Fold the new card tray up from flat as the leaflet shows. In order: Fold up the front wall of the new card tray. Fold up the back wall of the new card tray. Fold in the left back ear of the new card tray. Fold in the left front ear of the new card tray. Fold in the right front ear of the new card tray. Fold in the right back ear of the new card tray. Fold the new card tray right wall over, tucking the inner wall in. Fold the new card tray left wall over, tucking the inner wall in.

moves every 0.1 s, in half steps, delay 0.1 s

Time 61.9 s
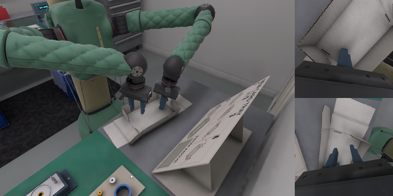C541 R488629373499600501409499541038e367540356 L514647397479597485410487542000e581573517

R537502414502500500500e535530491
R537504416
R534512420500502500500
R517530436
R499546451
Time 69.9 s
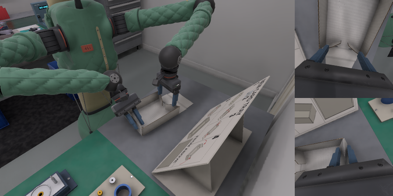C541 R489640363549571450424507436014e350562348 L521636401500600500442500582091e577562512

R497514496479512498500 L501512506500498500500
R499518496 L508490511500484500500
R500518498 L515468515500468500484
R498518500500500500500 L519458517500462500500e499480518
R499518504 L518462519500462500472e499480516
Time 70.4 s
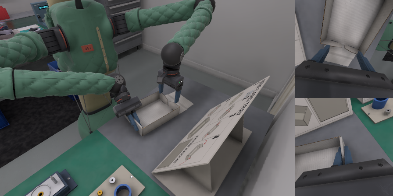C541 R489643362545564438419500442006e357563348 L524631403500600500428500569075e577559517

R499524504 L525476524500462498500e504492522
R499528504 L536490528500462498483e507500527
R498526502 L538502528500464500500e507504529
R500522502 L536508528500464500483
R500516500 L536512528502462500500
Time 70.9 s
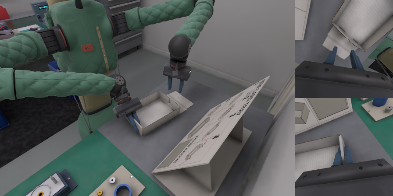C541 R489645362544566439419500442007e357563347 L532629409501600500410501543031e579557524

R500512500 L535514526502464500485
L535518524500464498500
L531522525500464498493
L529526525500462500500e505512517
L528530521500462500500
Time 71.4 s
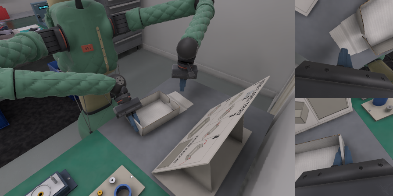C541 R489645362543567439419500442007e357563347 L542635416501600501400501505000e581560534

L526530518500462498500
L524534518500464498500
L517532513500464498500
L512526510500464500500e504512497
L509520506500464500500e501504492
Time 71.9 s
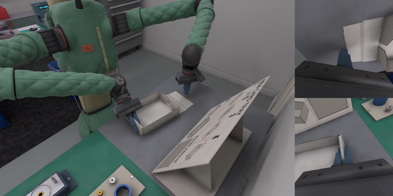C541 R489645362543567440419500442007e357563347 L548644420502600501404502471000e583563538

L507518505500462498500
L500516502500464498500
L498514502500472500500
L498508500500484500500
hold
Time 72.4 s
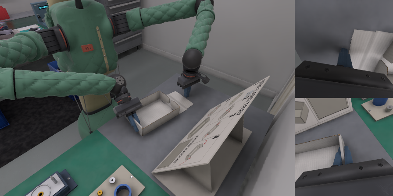C541 R489645362543567440419500442007e357563347 L549648421502600501416502446000e583564538

hold
L495502493
L491502485500498500500
L489502486
L490502490498500498500
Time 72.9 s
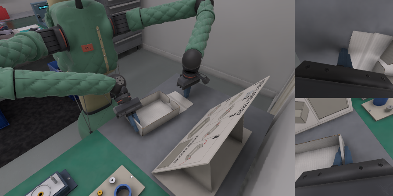C541 R489645362544567440419500441007e357563347 L548648419502600502417502444000e583564537

L493502493488500490500
L493500493476500482500e501498514
L491498496472492483500e499494518
L489496496477484486500e500496512
L489488494487488494500
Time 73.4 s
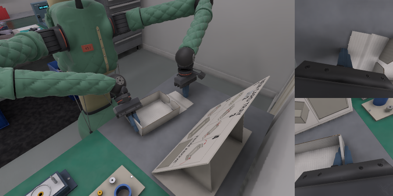C541 R489645362544567440419500442007e357563347 L548648419516598486422504437000e583562541

L484478491494496503500
L481470487493504516500
L479468484489510527500
L482480481486512533500
L487492476486512535500
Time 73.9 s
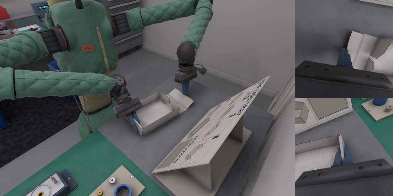C541 R489645362543567439419500442007e357563347 L546642417504598480421491439000e583563544

L497504462486510535500
L505512448484508535500e510552488
L507506452484506535500e508548486
L506498456486504533500
L500486467490502520500
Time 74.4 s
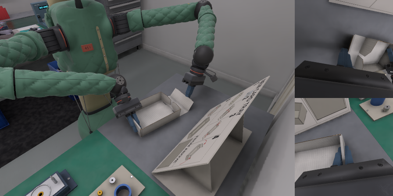C541 R488645362542567439417500444007e357563347 L547642407471591471425459448000e586574547

L490468481493500505527
L486460490491500494500
L486464490486500488540
L483478483479500488529
L475490476475500484500e499496496
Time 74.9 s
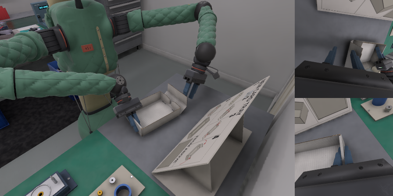C541 R489645362543567439418500442007e357563347 L544635402471587459424453454054e586575547

L464496470470502483500e498494488
L455498468470502483494
L453502466472500481500
L453504468476500478492
L458504473485494472500
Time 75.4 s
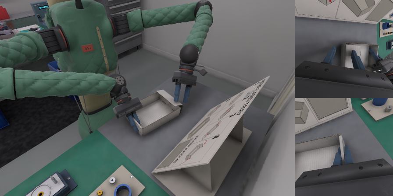C541 R489645362543567439419500442007e357563347 L534635393485577438417456467040e585573544

L465504478496488468500
L477510488502484467500
L494518499502480467494
L501518506500480467500
L503516506500480467488e490490445
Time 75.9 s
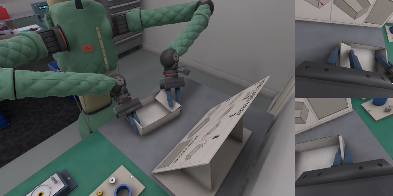C541 R489645362543567439419500442007e357563347 L529638391517575436413481454035e583569531

L507516507500478469500
L507514507499480472490
L507514507496484476485
L509516502495488483500
L504518499496494491500
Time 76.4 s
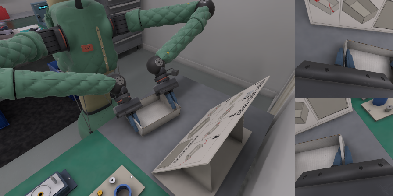C541 R489645362543567440419500442007e357563347 L531641392544565438419499441007e581568520

L504520499
L502522502
L502526502e500512488
L502528502e497512482
L502530502
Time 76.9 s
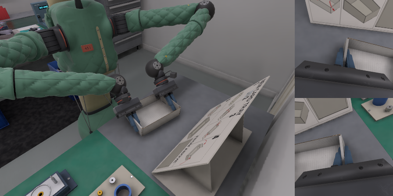C541 R489645362543567440419500442007e357563347 L531644392545565438419499441008e581569520

L502528502
hold
hold
hold
hold
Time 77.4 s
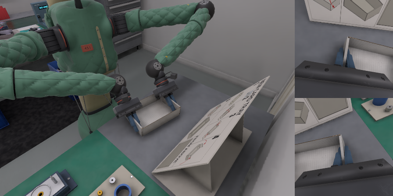C541 R489645362543567440419500442007e357563347 L531645392544567440419500441007e581569519

hold
R500500500493498495519 L504506499495498495519
R500488500 L504490499
R502476502 L504478499
R500466502495498495515 L500468500495498497505e497490496
R497452505500498500500 L497454505500500500500e494474499
